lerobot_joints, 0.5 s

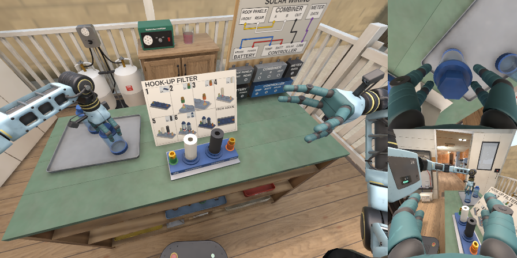R joints 16 42 18 99 -46 104 -148, 391 -263 1235, -9 99 -7, 99 9 6, 112, tips 19 -66 131, 19 66 131, -19 66 131, -19 -66 131. L joints 76 53 -79 79 -98 88 79, 540 337 1003, 0 0 -100, 58 81 0, 74, tips 18 45 131, 19 -45 131, -19 -45 131, -19 45 131. Torso joints 790. Base. Camera 131 -3 1486, 65 -2 -76, -3 -100 0
{"right_j1.pos": 16.3, "right_j2.pos": 41.7, "right_j3.pos": 18.2, "right_j4.pos": 99.3, "right_j5.pos": -46.0, "right_j6.pos": 103.5, "right_j7.pos": -148.3, "right_grip.pos": 100, "right_thumb_x.pos": 18.6, "right_thumb_y.pos": -65.9, "right_thumb_z.pos": 131.1, "right_index_x.pos": 18.6, "right_index_y.pos": 65.7, "right_index_z.pos": 131.2, "right_middle_x.pos": -18.6, "right_middle_y.pos": 65.7, "right_middle_z.pos": 131.2, "right_ring_x.pos": -18.6, "right_ring_y.pos": -65.7, "right_ring_z.pos": 131.2, "left_j1.pos": 75.9, "left_j2.pos": 53.5, "left_j3.pos": -78.9, "left_j4.pos": 79.2, "left_j5.pos": -98.3, "left_j6.pos": 88.3, "left_j7.pos": 79.3, "left_grip.pos": 66, "left_thumb_x.pos": 18.5, "left_thumb_y.pos": 45.1, "left_thumb_z.pos": 131.0, "left_index_x.pos": 18.6, "left_index_y.pos": -45.2, "left_index_z.pos": 131.0, "left_middle_x.pos": -18.6, "left_middle_y.pos": -44.7, "left_middle_z.pos": 130.8, "left_ring_x.pos": -18.6, "left_ring_y.pos": 44.7, "left_ring_z.pos": 130.7, "t1.pos": 789.8, "forward.pos": 0.0, "left.pos": 0.0, "turn_left.pos": 0.0}

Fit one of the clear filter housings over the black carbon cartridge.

{"right_j1.pos": 16.3, "right_j2.pos": 41.7, "right_j3.pos": 18.1, "right_j4.pos": 99.2, "right_j5.pos": -46.0, "right_j6.pos": 103.5, "right_j7.pos": -148.3, "right_grip.pos": 100, "right_thumb_x.pos": 18.6, "right_thumb_y.pos": -65.8, "right_thumb_z.pos": 131.2, "right_index_x.pos": 18.6, "right_index_y.pos": 65.7, "right_index_z.pos": 131.2, "right_middle_x.pos": -18.6, "right_middle_y.pos": 65.7, "right_middle_z.pos": 131.2, "right_ring_x.pos": -18.6, "right_ring_y.pos": -65.7, "right_ring_z.pos": 131.2, "left_j1.pos": 75.9, "left_j2.pos": 53.4, "left_j3.pos": -78.8, "left_j4.pos": 79.0, "left_j5.pos": -98.3, "left_j6.pos": 88.3, "left_j7.pos": 79.2, "left_grip.pos": 39, "left_thumb_x.pos": 18.5, "left_thumb_y.pos": 34.1, "left_thumb_z.pos": 130.7, "left_index_x.pos": 18.6, "left_index_y.pos": -33.2, "left_index_z.pos": 131.0, "left_middle_x.pos": -18.6, "left_middle_y.pos": -31.7, "left_middle_z.pos": 130.8, "left_ring_x.pos": -18.6, "left_ring_y.pos": 31.7, "left_ring_z.pos": 130.7, "t1.pos": 789.7, "forward.pos": 0.0, "left.pos": 0.0, "turn_left.pos": 0.0}
